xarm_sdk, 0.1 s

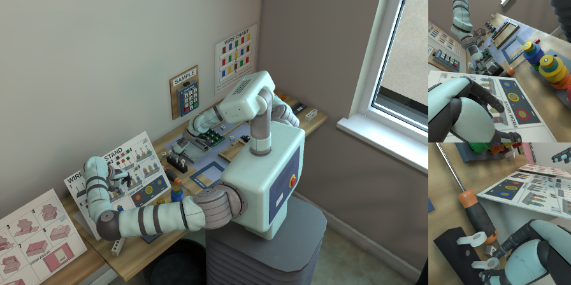R 509 -195 65, 37 -8 -93, 22 98 0, 9, tips 13 23 105, 13 54 106, 5 36 62. L 510 148 176, 0 0 -100, 9 100 0, 22, tips 13 -15 105, 13 -63 105, 5 -37 62. Base. Camera -379 940 1441, 39 -63 -67, -85 -52 0
right.set_servo_cartesian([509.4, -195.4, 65.0, 179.9, 22.1, 167.2])
right.set_gripper_position(98)
right.move_thumb(12.6, 23.2, 104.7)
right.move_index(12.6, 53.9, 105.8)
right.move_middle(5.3, 36.4, 62.4)
left.set_servo_cartesian([509.6, 147.5, 175.9, 179.8, 0.0, 174.6])
left.set_gripper_position(228)
left.move_thumb(13.2, -15.4, 104.6)
left.move_index(12.8, -62.6, 105.4)
left.move_middle(5.4, -36.6, 62.1)
base.move(0.0, 0.0, 0.0)

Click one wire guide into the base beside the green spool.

right.set_servo_cartesian([509.2, -195.4, 68.4, 179.9, 22.1, 167.2])
right.set_gripper_position(0)
right.move_thumb(13.6, 33.3, 102.2)
right.move_index(14.6, 43.7, 102.3)
right.move_middle(5.2, 36.4, 59.4)
left.set_servo_cartesian([509.5, 144.8, 174.9, 180.0, 0.1, 174.6])
left.set_gripper_position(206)
left.move_thumb(13.1, -16.5, 104.6)
left.move_index(12.8, -61.6, 105.4)
left.move_middle(5.4, -36.7, 62.3)
